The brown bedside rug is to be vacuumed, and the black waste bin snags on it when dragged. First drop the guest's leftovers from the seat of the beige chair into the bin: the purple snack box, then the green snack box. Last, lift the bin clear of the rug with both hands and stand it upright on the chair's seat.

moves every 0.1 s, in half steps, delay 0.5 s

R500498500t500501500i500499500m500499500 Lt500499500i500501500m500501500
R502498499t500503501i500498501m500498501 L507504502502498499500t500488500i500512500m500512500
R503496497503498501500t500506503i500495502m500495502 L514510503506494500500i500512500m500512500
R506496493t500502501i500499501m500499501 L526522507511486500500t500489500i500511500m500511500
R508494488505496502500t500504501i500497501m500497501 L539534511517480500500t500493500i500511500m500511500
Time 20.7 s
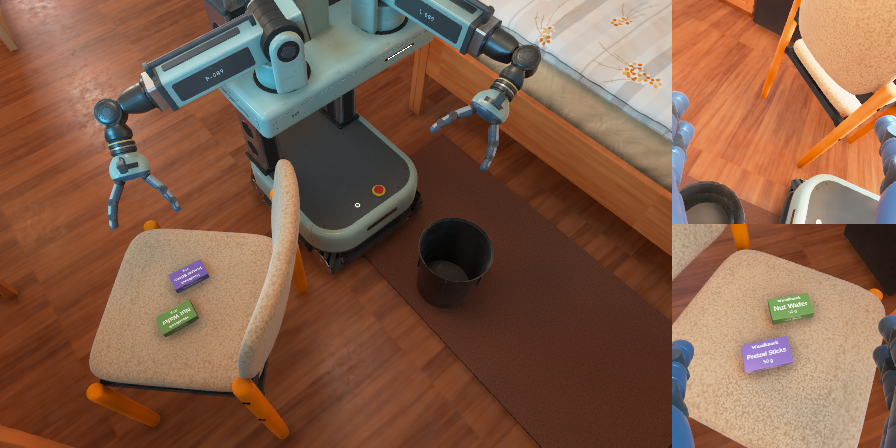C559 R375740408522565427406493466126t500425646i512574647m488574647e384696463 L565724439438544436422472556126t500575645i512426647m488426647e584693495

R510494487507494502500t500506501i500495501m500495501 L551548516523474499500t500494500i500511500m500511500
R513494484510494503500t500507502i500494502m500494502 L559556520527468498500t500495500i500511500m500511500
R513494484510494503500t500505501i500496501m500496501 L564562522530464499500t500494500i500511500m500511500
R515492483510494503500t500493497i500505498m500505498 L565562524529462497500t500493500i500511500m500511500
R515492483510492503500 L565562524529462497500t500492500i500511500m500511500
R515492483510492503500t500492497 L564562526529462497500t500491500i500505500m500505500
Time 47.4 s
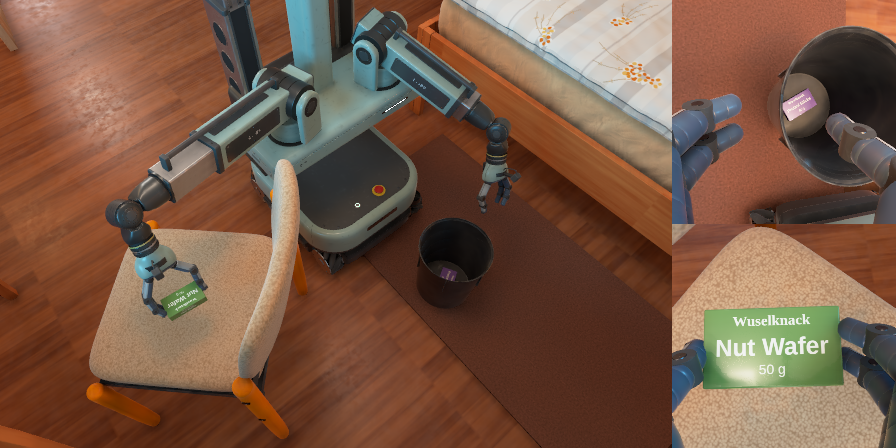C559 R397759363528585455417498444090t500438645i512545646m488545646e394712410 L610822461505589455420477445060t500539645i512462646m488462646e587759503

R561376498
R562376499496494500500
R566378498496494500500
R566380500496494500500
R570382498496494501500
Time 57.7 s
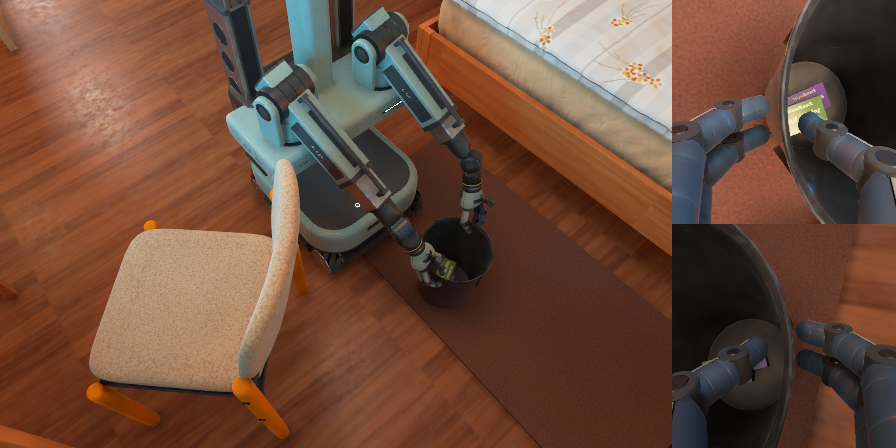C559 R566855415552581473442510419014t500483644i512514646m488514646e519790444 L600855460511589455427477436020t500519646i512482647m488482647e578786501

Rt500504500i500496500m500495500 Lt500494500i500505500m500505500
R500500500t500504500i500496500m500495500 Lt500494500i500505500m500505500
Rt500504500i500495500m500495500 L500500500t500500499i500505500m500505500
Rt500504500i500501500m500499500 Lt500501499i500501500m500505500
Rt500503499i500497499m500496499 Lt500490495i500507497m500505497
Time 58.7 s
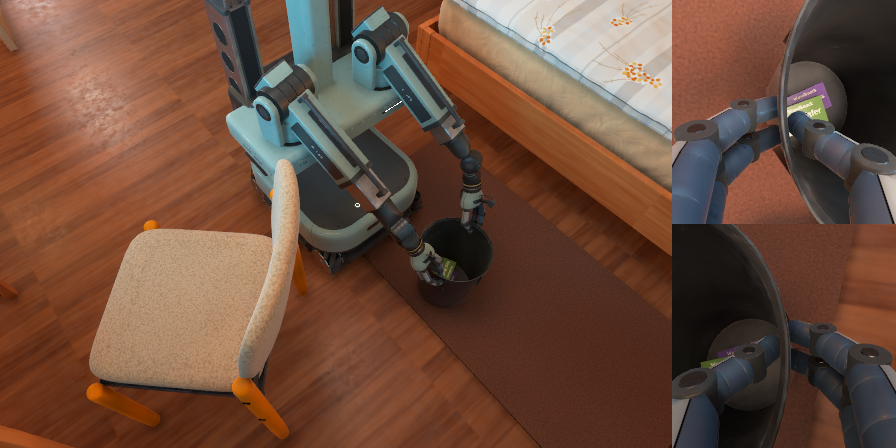C559 R566855415552581473442510419001t500490646i512508647m488508647e519791444 L600855460512589455427477436001t500511646i512491647m488493647e578786501

hold
L500496500
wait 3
R500496500 L500496500
R500490500 L500488500
R500480500e498482501 L501478502e499482503
R500468500e498470501 L501468502e501470502
R500456500e498460501 L500458500e500460500
R500448500e498452501 L500450500e501452502
R500440500e498442501 L500438500e499442503
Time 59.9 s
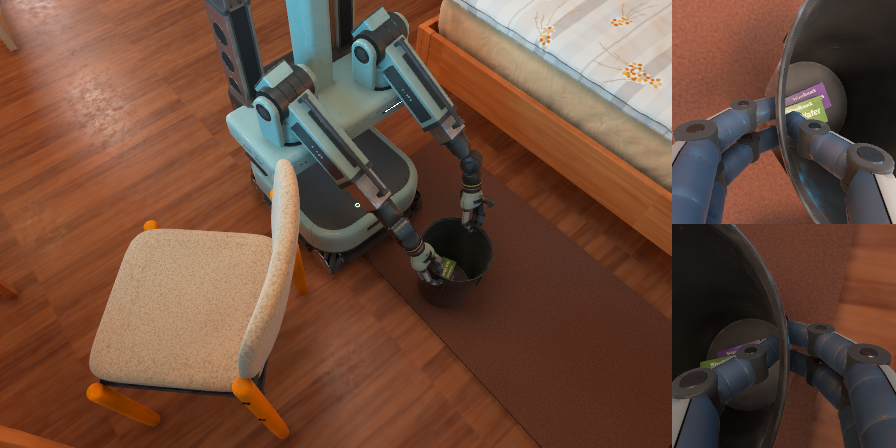C559 R566855415552582473442510419000t500491645i512506646m488505646e519791444 L600855460512589455427477436000t500507645i512492646m488493646e578786501

R500432500e498436501 L500430500e499434503
R500432500e498436501 L500432500e499436503
R499436498e498438501 L500436500e499440503
R499438498e498440501 L500438500e499440503
R500440500e498442501 L500440500t500478488i500518491m500516492e499442503
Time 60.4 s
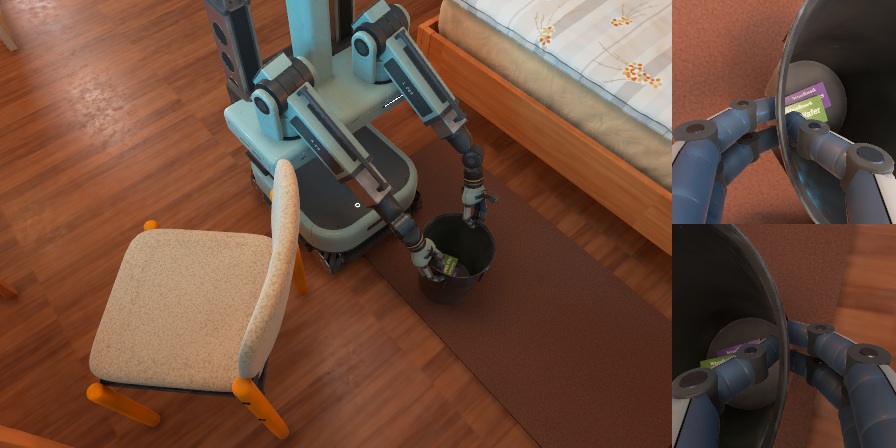C559 R566846415552581473442510419000t500491645i512506646m488505646e519782444 L600846460512589455427477436000t500507645i512492646m488493646e578777501

R500440500e498442501 L501440502e499442503
R500442500e498444501 L501440502e499444503
R500442500e498444501 L500440500e499444503
R498442501e498444501 L500442500e499444503
R498440501e498444501 L500442500e499444503
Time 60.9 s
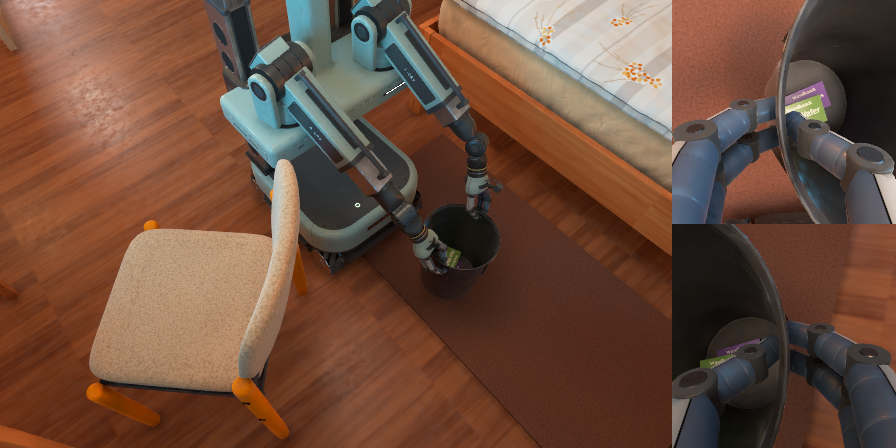C559 R566834415552581473442510419000t500491645i512506646m488505646e519771444 L600833460512589455427477436000t500507645i512492646m488493646e578766501

R498438501e498440501 L500438500e499440503
R499438498e498442501 L500438500e499440503
R499440498e499444498 L500440500e499442503
R500440500e499444498 L500440500e499442503
R500440500e498442501 L501440502e499442503
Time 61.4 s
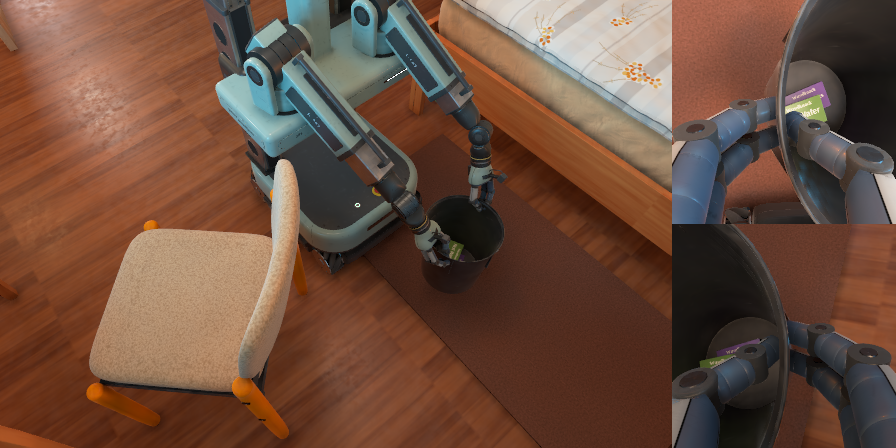C559 R566821415552581473442510419000t500491645i512506646m488505646e519758444 L600821460512589455427477436000t500507645i512492646m488493646e578753501

R500440500e498444501 L501440502e499442503
R500440500e498444501 L501440502e499442503
R500442500e498444501 L500442500e499444503
R500442500e498444501 L498440501e499442503
R499444498e497446499 L498442501e499446503
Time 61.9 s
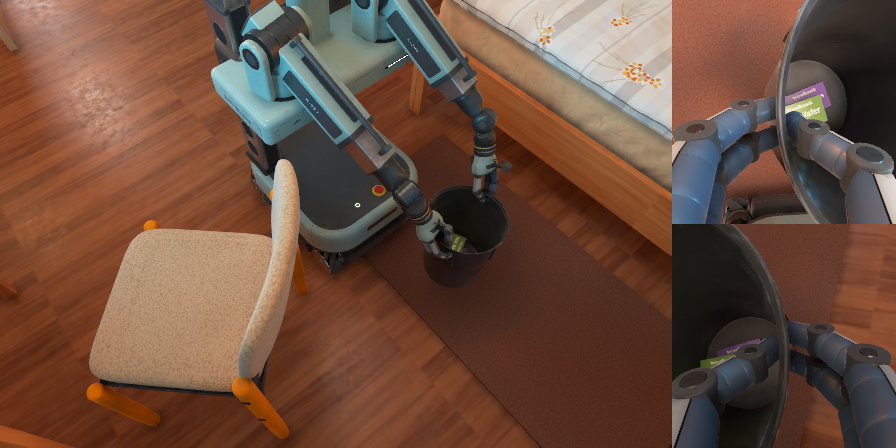C559 R566807415552581473442510419000t500491645i512506646m488505646e519743444 L600807460512589455427477436000t500507645i512492646m488493646e578738501

R499450498e497452499 L498448501e499450503
R498460501e499460498 L500460500e500460500
R498470501 L500472500
L501482502
R500490500
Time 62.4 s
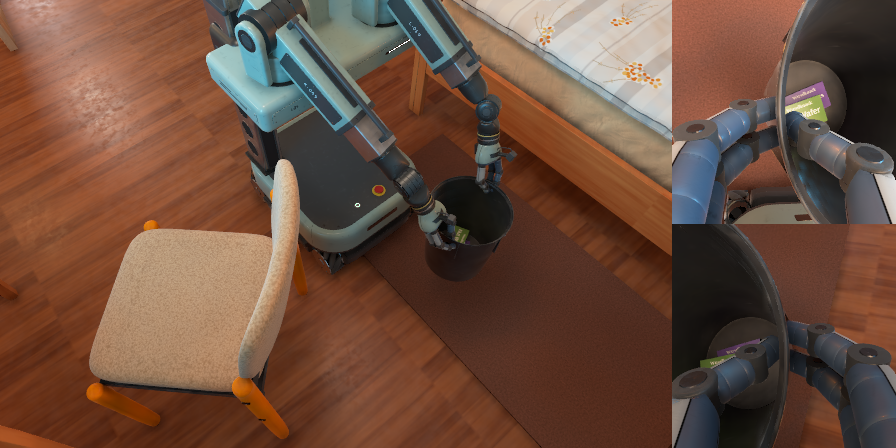C559 R566796415552581473442510419000t500491645i512506646m488505646e519733444 L600796460512589455427477436000t500507645i512492646m488493646e578728501

hold
hold
L500496500
hold
hold
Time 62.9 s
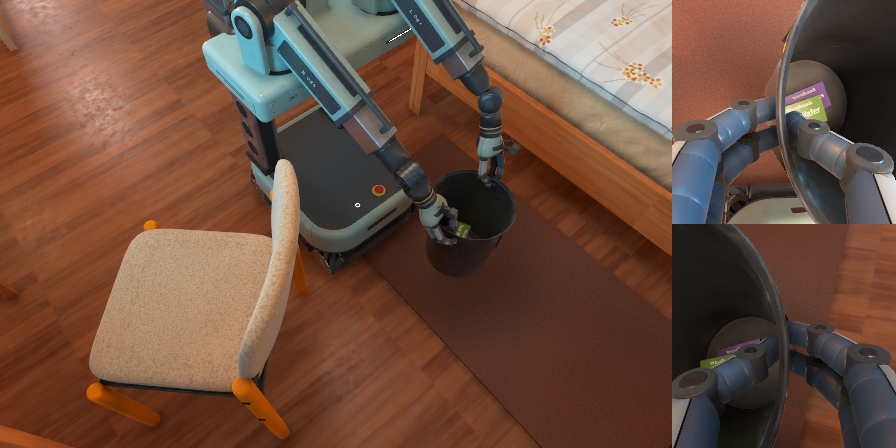C559 R566790415552581473442510419000t500491645i512506646m488505646e519725444 L600789460512589455427477436000t500507645i512492646m488493646e578720501

R497490497 L499488496
R494478491 L496478491
R490462485499502498500 L492462484498502501500
R484446476 L488446475
R478428470500504500500 L484428465500504500500
R474410461500504500500 L481412456500506500500
R467396455500506500500 L478396449500506500500
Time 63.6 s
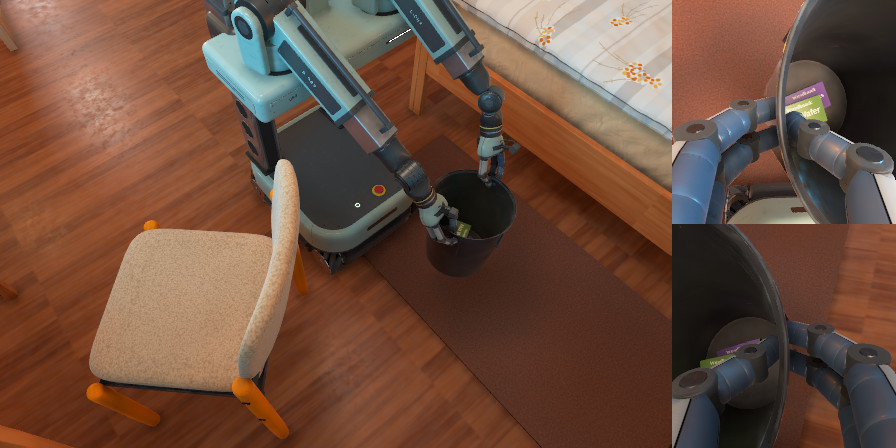C559 R566789415552581473442510419000t500491645i512506646m488505646e519725444 L600789460512589455427477436000t500507645i512492646m488493646e578720501

R465388449500506500500 L475386441500506500500
R462382446500508500500 L472380438500506500500
R459380445 L470378439498506501500
R458378448500506500500 L468378440498508501500
R456378448500506500500 L466378440
